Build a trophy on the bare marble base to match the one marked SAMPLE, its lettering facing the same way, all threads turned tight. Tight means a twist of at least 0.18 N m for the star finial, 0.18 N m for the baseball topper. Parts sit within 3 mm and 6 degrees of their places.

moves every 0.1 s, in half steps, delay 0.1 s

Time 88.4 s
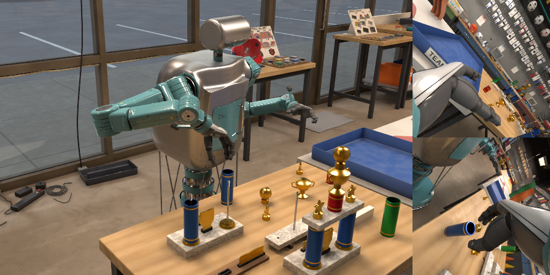C520 R510650591524595480566499575053t515512625i521581626m504581625e417617593 L603654724461497408409486539096t515512623i521394624m504394625e529667786

R501518502497490499500
R498506501
hold
hold
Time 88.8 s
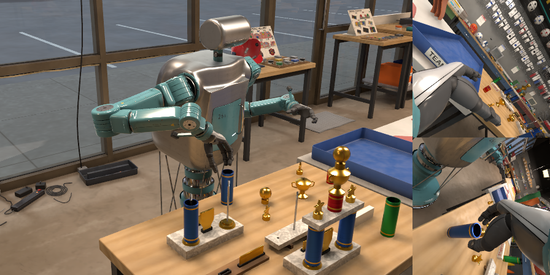C520 R510655592527594481559500581053t515512625i521581626m504581625e417616593 L603654724461497408409486539096t515512623i521394624m504394625e529667786

hold
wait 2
R511510508
R521522514
R522536509
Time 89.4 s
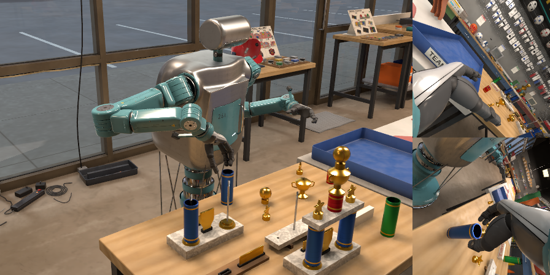C520 R512656593526594481559500581053t515512625i521581626m504581625e417616593 L603654724461497408409486539096t515512623i521394624m504394625e529667786

R518544500
R513538495
R506526495
R504512498
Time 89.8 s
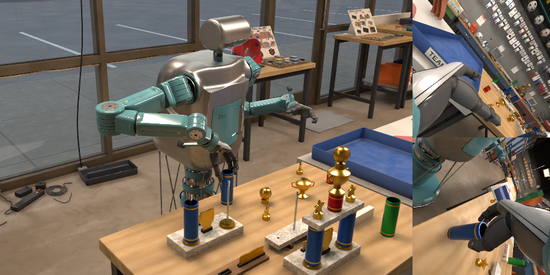C520 R515664593526595481559500581053t515512625i521581626m504581625e421613590 L603654724461497408409486539096t515512623i521394624m504394625e529667786

hold
R500500500
hold
Rt500504500i500497500m500497500
Rt500506500i500495500m500495500
Ri500495500
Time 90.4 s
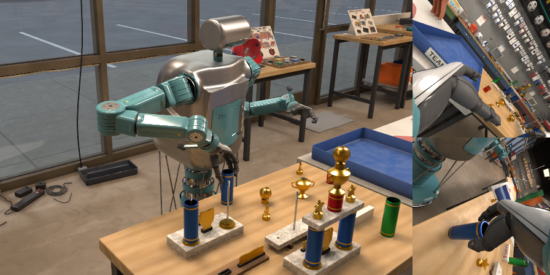C520 R516665593526594481559500581052t515513625i521580626m504580625e421613589 L603654724461497408409486539096t515512623i521394624m504394625e529667786

Rt500505500i500494500m500495500
Rt500504500i500494500m500495500
Rt500504500i500494500m500495500
Rt500499500i500499500m500495500
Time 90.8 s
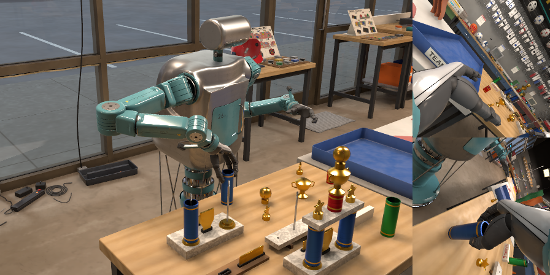C520 R516665593526594481559500581039t515519625i521573626m504574625e421613589 L603654724461497408409486539096t515512623i521394624m504394625e529667786

Rm500495500
Rt501511498i500492498m500498499
Rt502522495i500486496m500496498
Rt502523495
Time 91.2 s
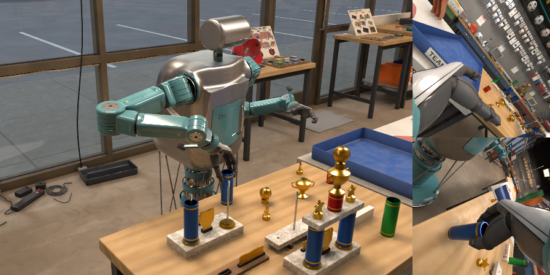C520 R516665593526594481559500581037t515518625i521571626m504570626e421613589 L603654724461497408409486539096t515512623i521394624m504394625e529667786

Rt501520495i499488497
Ri499487497m500495498
Rt501519496
Rm500494498
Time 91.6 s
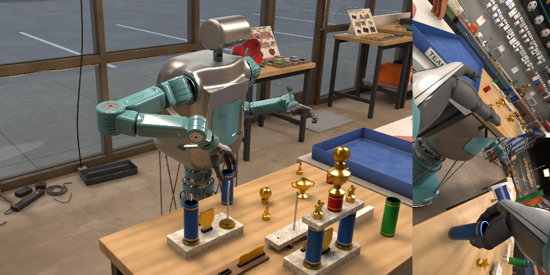C520 R516665593526594481559500581035t515521624i521571625m504571625e421613589 L603654724461497408409486539096t515512623i521394624m504394625e529667786

R500496500
R500480500
R501458497500502500500
R501430488500510500500
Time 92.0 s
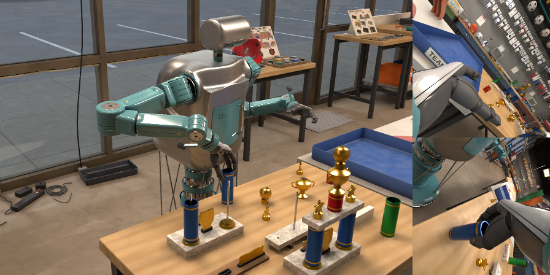C520 R515664593526594481559500581035t515521624i521571625m504571625e421613589 L603654724461497408409486539096t515512623i521394624m504394625e529667786

R500412478500516500500
R499406460501520502500t502520495i499486496
R500410444501522502500t502523494i499484496m501493498
R498416431500522500500t502525493i499482495m501492498
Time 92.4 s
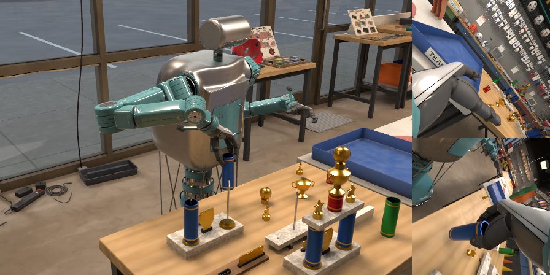C520 R515646588524595478567500574035t515521624i521571625m504571625e421612589 L603654724461497408409486539096t515512623i521394624m504394625e529667786

R499420424500522500500t502527493
R498424422500522500500i499482495
R498424422500522500500
R498424422500522500500
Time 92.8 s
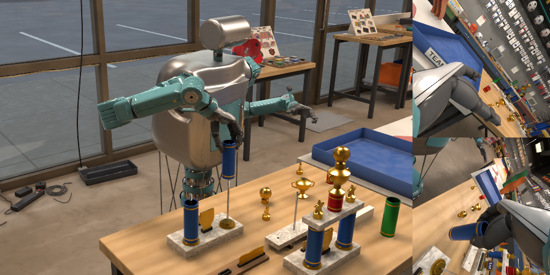C520 R515629572520595475578500562034t515521624i521571625m505571625e425607586 L603654724461497408409486539096t515512623i521394624m504394625e529667786

R501426423498520501500
R499434424498520501500
R499448428500518500500
R499482442500516500500
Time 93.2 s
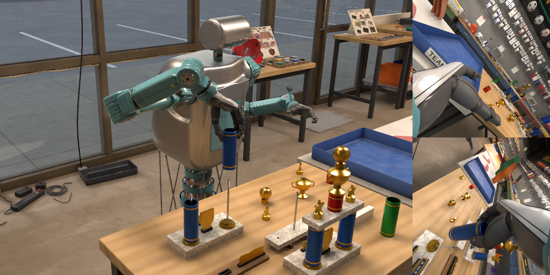C520 R514613555516595473587500549034t515521624i521571625m505571625e432600581 L603654724461497408409486539096t515512623i521394624m504394625e529667786

R500522457498514501500
R499562476498510501500
R500588491
R499602498
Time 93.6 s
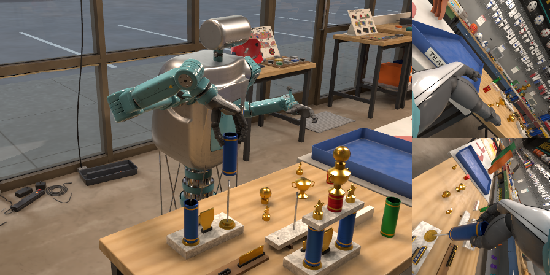C520 R514616546513595472591500541034t515521624i521571625m505571625e434600581 L603654724461497408409486539096t515512623i521394624m504394625e529667786

R500608500
R500608500
R500600500
R498578501t503526492m500491497
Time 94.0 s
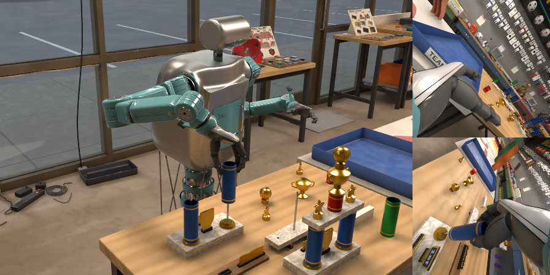C520 R514639545513595471592500540034t515521624i521571625m505571625e429606583 L603654724461497408409486539096t515512623i521394624m504394625e529667786

R499554503
R501528502
R500510500
hold
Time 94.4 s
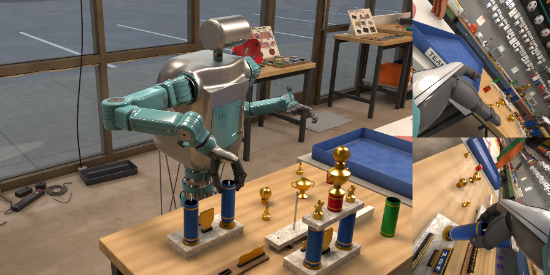C520 R514652546513595471591500540034t515522624i521571625m504571625e427607584 L603654724461497408409486539096t515512623i521394624m504394625e529667786

hold
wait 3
R500500500
R500504500503502501500
R500508500
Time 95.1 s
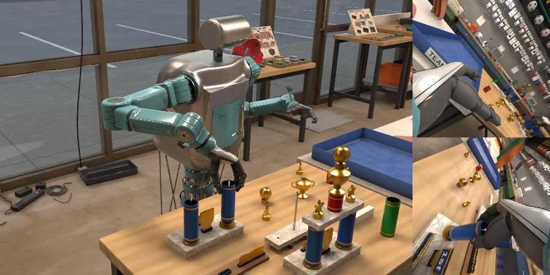C520 R514652546513595471592500540034t515522624i521571625m504571625e427607584 L603654724461497408409486539096t515512623i521394624m504394625e529667786

R500510500503500501500
R500510500
R500510500
R500510500
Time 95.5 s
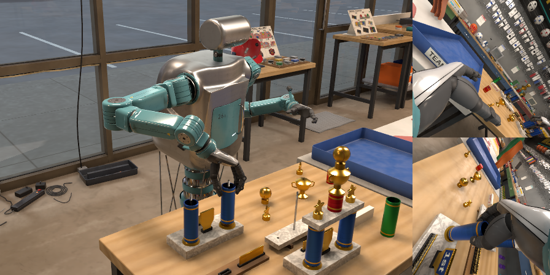C520 R514654546512596473592500540034t515522624i521571625m504571625e428607584 L603654724461497408409486539096t515512623i521394624m504394625e529667786

R500508500
R500506500
hold
hold
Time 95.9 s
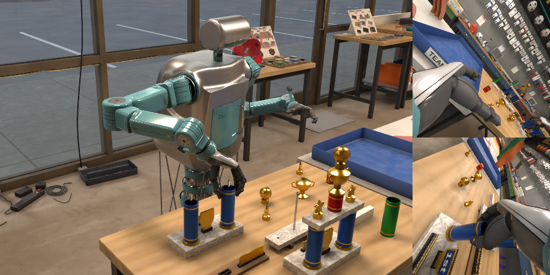C520 R514656546512596473592500540034t515522624i521571625m504571625e428607584 L603654724461497408409486539096t515512623i521394624m504394625e529667786

R500500500
hold
Rt501513498i499490498m500495499
Rt500501500i500499500m500499500
Rt500499500i500501500m500501500
Rt500499500i500502500m500502500
Rt500499500i500502500m500503500
Rt500498500i500503500m500503500
Rt500493500i500507500m500507500
Rt500495500i500506500
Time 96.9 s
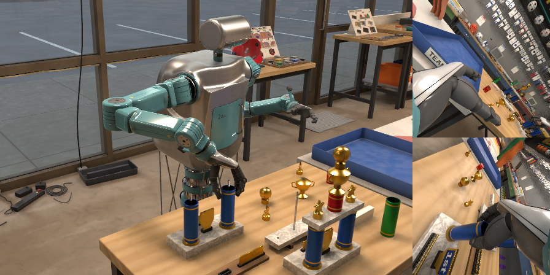C520 R514656546512596473592500540041t515518624i521574626m504574625e428607584 L603654724461497408409486539096t515512623i521394624m504394625e529667786

hold
hold
hold
hold
R498482505t500496500i500505500m500505500
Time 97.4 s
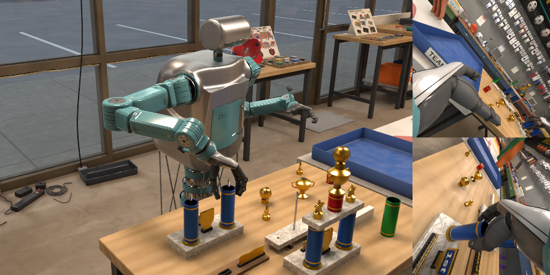C520 R514656546512596473592500540051t515514624i521580626m504580625e428607584 L603654724461497408409486539096t515512623i521394624m504394625e529667786

R497460511t500490500i500510500m500510500
R495440512500506500500
R497430504503510501500m500506500
R508438476503518501500
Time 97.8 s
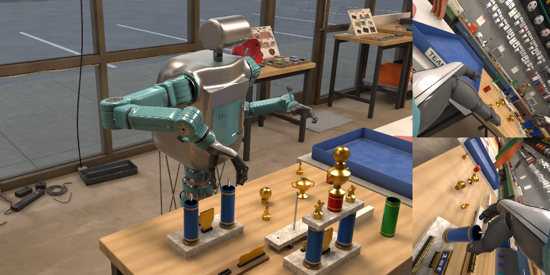C520 R513646548511596473593500537069t515505625i521589626m504589625e426607585 L603654724461497408409486539096t515512623i521394624m504394625e529667786

R523456443502524504500
R534478417502530504500
R540494403500534504500
R543504399499534503500
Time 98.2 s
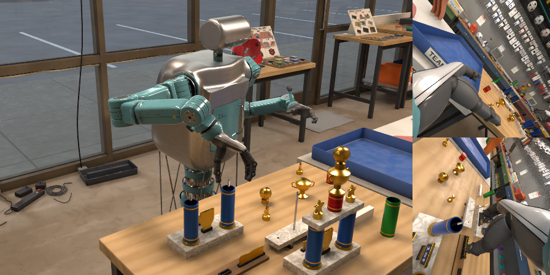C520 R518638534504596473598501519071t515504624i521590626m504590625e434604580 L603654724461497408409486539096t515512623i521394624m504394625e529667786

R545508400499534503500e581474469
R552514404497534504500
R561516412495534503500
R570522444493532504500
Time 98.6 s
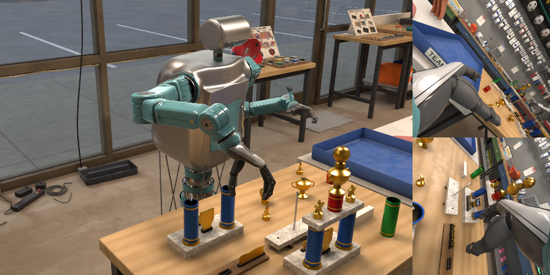C520 R528640514495596474600504494071t515504624i521590626m504590625e452599574 L603654724461497408409486539096t515512623i521394624m504394625e529667786

R579522479493530504500
R580522524493532504500
R577520557493534504500e530480502
R570518579492534502500e522476504
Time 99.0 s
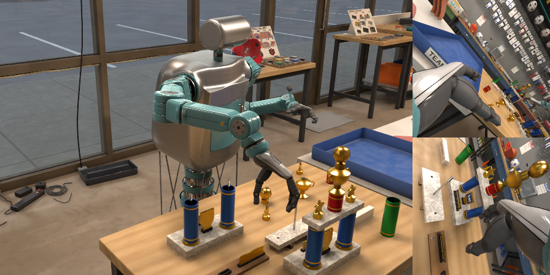C520 R544645512485595473595506470071t515504624i521590626m504590625e469597572 L603654724461497408409486539096t515512623i521394624m504394625e529667786

R564522589492532502500e531478504
R557532590492532502500
R553544585492534502500
R547560575492534502500
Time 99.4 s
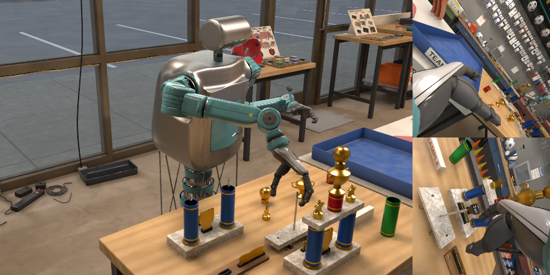C520 R557650531477593471585505448071t515504624i521590626m504590625e476593573 L603654724461497408409486539096t515512623i521394624m504394625e529668786

R539576563492534502500
R531588547490532503500
R521592532490530503500e572538517
R511578517492524502500e556534516
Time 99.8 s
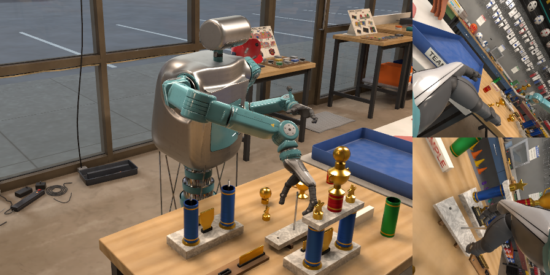C520 R565667543468590471570502429071t515504624i521590626m504590625e491598575 L603654724461497408409486539096t515512623i521394624m504394625e529668786

R505554506494516501500e536528513
R501530502496508500500e517516507
hold
hold
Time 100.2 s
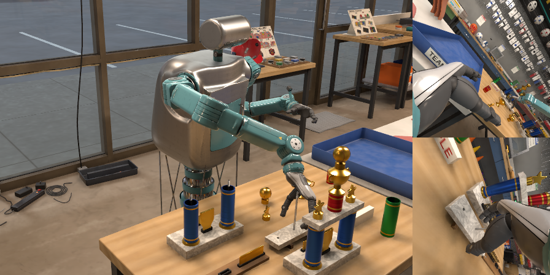C520 R566677545464589471562500422071t515504624i521590626m504590625e500603578 L603654724461497408409486539096t515512623i521394624m504394625e529667786

hold
hold
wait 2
R503506489
R505514479503500501500
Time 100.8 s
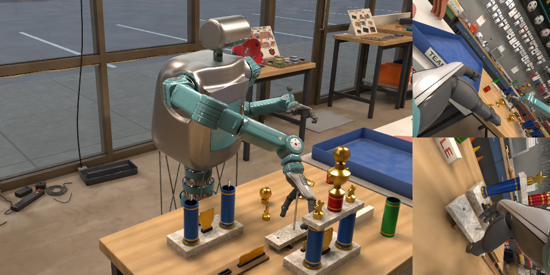C520 R566677544465589471562500422071t515504624i521590626m504590625e500603578 L603654724461497408409486539096t515512623i521394624m504394625e529667786

R502522479
R499526480
R496522488
R495516494
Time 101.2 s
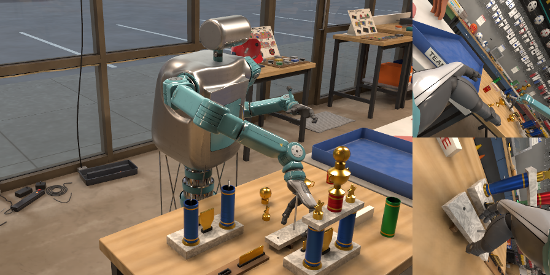C520 R566682540464589472562501422071t515504624i521590626m504590625e502607578 L603654724461497408409486539096t515512623i521394624m504394625e529667786

R496508497
R499504498
hold
hold
Rt500502500i500498500m500497500
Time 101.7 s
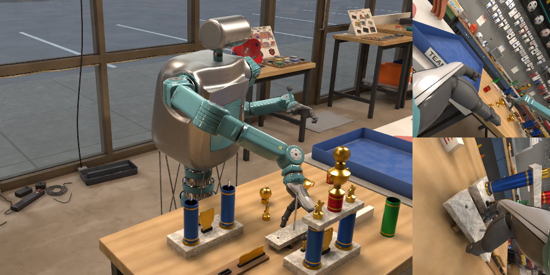C520 R565684539464589472562501422071t515504624i521590626m504590625e501608578 L603654724461497408409486539096t515512623i521394624m504394625e529667786

Rt500505500i500496500m500495500
Ri500496500
Rt500504500i500496500m500495500
Rt500504500i500495500m500495500
Rt500504500i500495500m500495500
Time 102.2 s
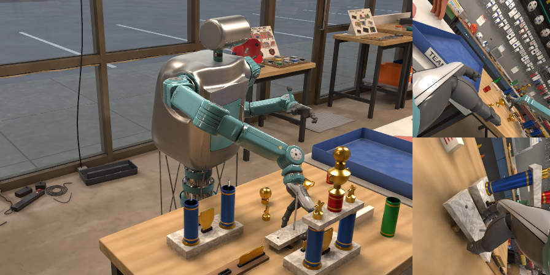C520 R565684540464589472562501422062t515508624i521585626m504585625e501608578 L603654724461497408409486539096t515512623i521394624m504394625e529667786

Rt500504500i500495500m500495500
Rt500504500i500495500m500495500
Rt500499500i500495500m500499500
Rt501513499i499492499m500495499
Rt502528495i499483497m500491498
Rt503540489i499476494m500486496
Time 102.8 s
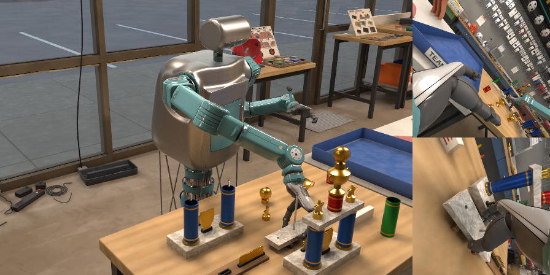C520 R565684539464589472562501422052t515512624i521579626m504580626e501608578 L603654724461497408409486539096t515512623i521394624m504394625e529667786

hold
Rt504540488i499473493m501484496
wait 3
R500480500
R498456501
R495424498
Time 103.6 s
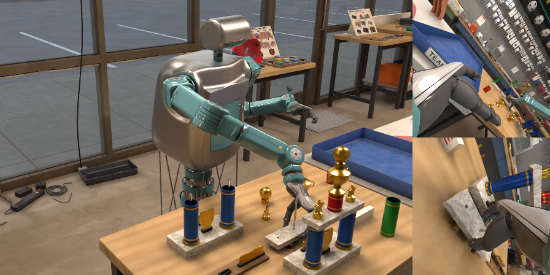C520 R565683540464589472562501422049t516514625i521578625m504579625e501607578 L603654724461497408409486539096t515512623i521394624m504394625e529667786

R486402498e469444491
R470396498t501540488e452440489
R452402498e437446487
R432416495e421458487
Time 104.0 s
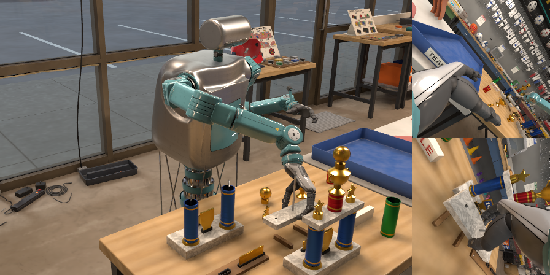C520 R562665539465589472563500422049t517514625i521578625m504579625e494597576 L603654724461497408409486539096t515512623i521394624m504394625e529667786

R420426494e409466489
R410434492e401480491
R406442492e398486499
R404444493
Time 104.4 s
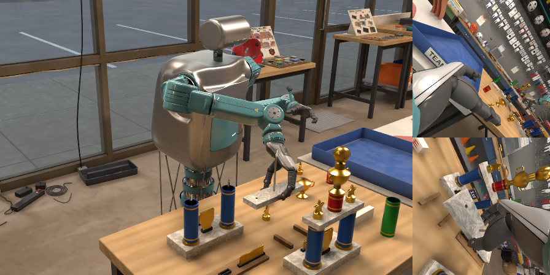C520 R545649538465589472563500422049t516514625i521578625m504579625e475590573 L603654724461497408409486539096t515512623i521394624m504394625e529667786

R404444493
R404444493
R404446493
R406452492t500540488
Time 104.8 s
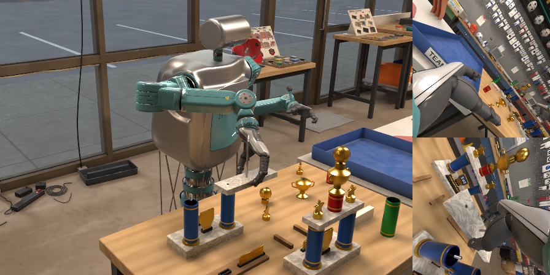C520 R525637536465589472563500422049t516514625i521578625m504579625e453591575 L603654724461497408409486539096t515512623i521394624m504394625e529667786

R409462493
R423492495
R444522495501500502500
R470538498
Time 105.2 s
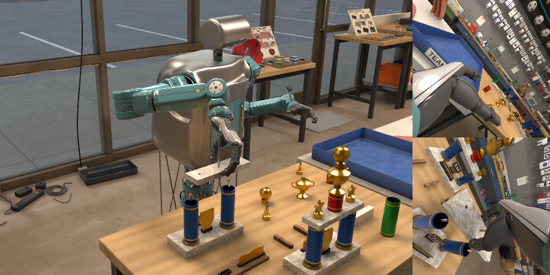C520 R505631535465589472562500422049t514514625i521578625m504579625e436599579 L603653724461497408409486539096t515512623i521394624m504394625e529667786

R488540499
R498526501500500500500
hold
hold
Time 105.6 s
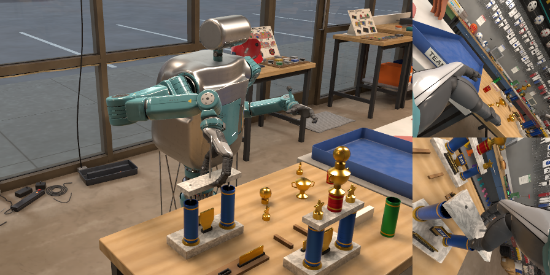C520 R501639534464589472563501422049t514514625i521578625m504579625e432603581 L603654724461497408409486539096t515512623i521394624m504394625e529667786

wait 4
R500498500
R502502499
R502506499
R503506501500502500500
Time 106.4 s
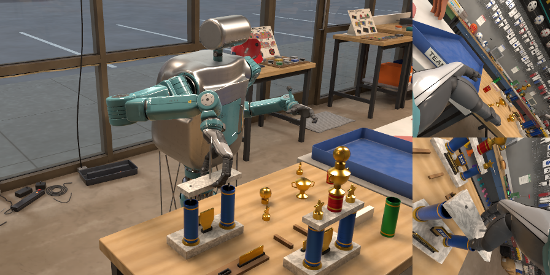C520 R501639534464589472563501422049t514514625i521578625m504579625e432603581 L603654724461497408409486539096t515512623i521394624m504394625e529667786

R501506502
R501506502
R501506502
R500506500
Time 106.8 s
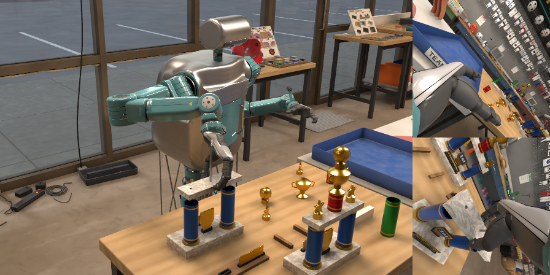C520 R502641534464589473562501421049t514514625i521578625m504579625e432603581 L603654724461497408409486539096t515512623i521394624m504394625e529667786

hold
hold
R501498502
hold
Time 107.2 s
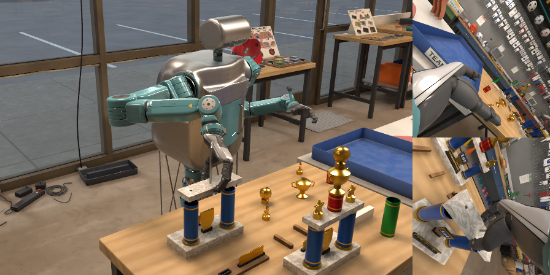C520 R502642534464589473562501421049t514514625i521578625m504579625e432604581 L603654724461497408409486539096t515512623i521394624m504394625e529667786

hold
R501510502
R500522500
R500524500
R500516500
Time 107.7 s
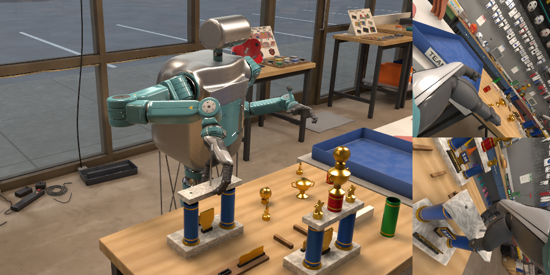C520 R502645534464589473562501422049t514514625i521578625m504579625e432604581 L603654724461497408409486539096t515512623i521394624m504394625e529667786

R501508502
hold
hold
hold
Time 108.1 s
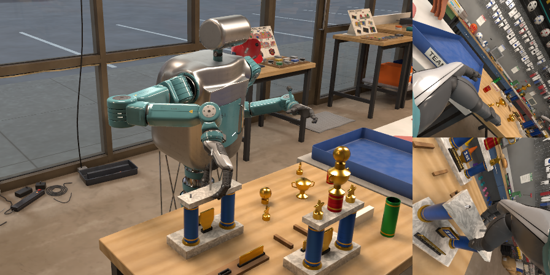C520 R502648534464589473562501421050t514514625i521578625m504579625e432604581 L603654724461497408409486539096t515512623i521394624m504394625e529667786

R500500500t501521496i500486498m500492498
Rt501500500i500499500m500499500
Rt500499500i500501500m500501500
Rt500499500i500502500m500502500
Rt500499500i500502500m500502500
Rt500499500i500503500m500503500
Rt500492500i500508500m500508500
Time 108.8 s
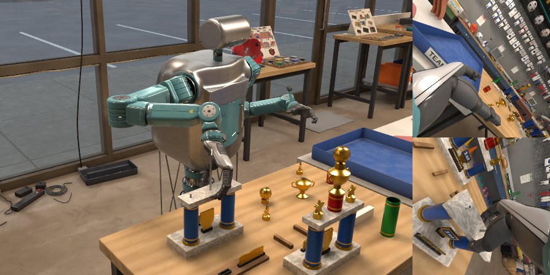C520 R502648534464589473562501422056t514511625i521581625m504581626e432604581 L603654724461497408409486539096t515512623i521394624m504394625e529667786

Rt500490500i500511500m500511500
Rt501493500i500507500m500507500
Rt501498500i500502500m500502500
hold
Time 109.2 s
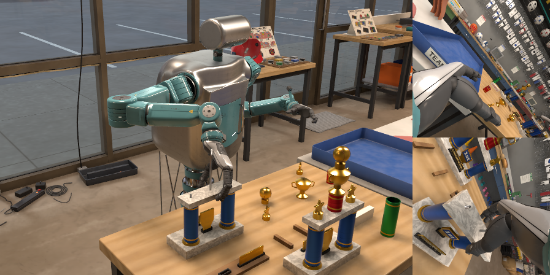C520 R502648534464589473562501422073t515502625i521591626m504591626e432604581 L603654724461497408409486539096t515512623i521394624m504394625e529667786

hold
R504490503
R508478507
R511474508
R509476509
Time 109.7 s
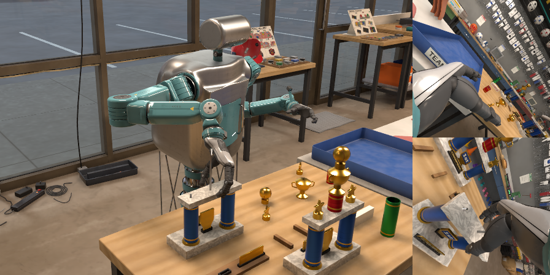C520 R503645535464589473562501421073t515503625i521590626m504590626e433604581 L603654724461497408409486539096t515512623i521394624m504394625e529667786

R507484505
hold
hold
hold
R502482504503494501500t500505500i500495500m500495500
